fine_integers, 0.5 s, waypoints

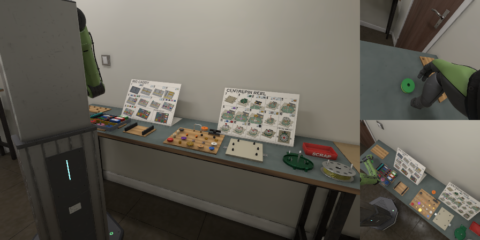R 517 -309 61, -1 -3 -100, 93 -38 0, 58, tips 15 10 124, 24 84 125, 6 83 125, -10 40 66. Base. Camera -925 184 455, 64 -70 -32, -73 -68 3
51695,-30866,6076,25898,17426,-362,5840,1510,1016,12444,2389,8379,12509,638,8333,12544,-1015,4003,6610,0,0,0

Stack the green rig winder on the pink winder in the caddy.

53753,-29640,5105,26056,17533,-45,5875,1523,982,12445,2386,8398,12510,634,8351,12547,-1013,4003,6557,-11,0,-2
